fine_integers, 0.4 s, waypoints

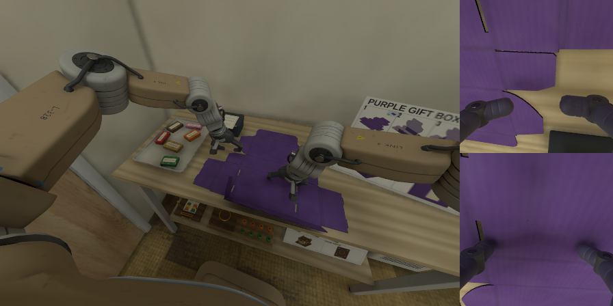R 496 -57 17, 38 6 -92, -10 99 3, 82, tips 0 -49 146, 0 49 146. L 551 185 57, 34 -17 -92, 2 98 -18, 40, tips 0 29 130, 0 -28 131. Base. Head 19 45. Camera 103 28 518, 67 23 -71, 33 -94 0
49646,-5656,1737,-1257,27412,634,8159,0,-4941,14608,0,4878,14638,55115,18531,5747,-179,27816,-2502,3981,0,2853,12968,0,-2788,13074,0,0,0,3378,7859

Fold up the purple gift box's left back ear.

49411,-5836,383,-1480,27545,297,9159,0,-5230,14635,0,5489,14764,57052,19277,5707,565,27147,-2345,4017,0,2848,12969,0,-2816,13064,-4,-23,-2,3357,7862
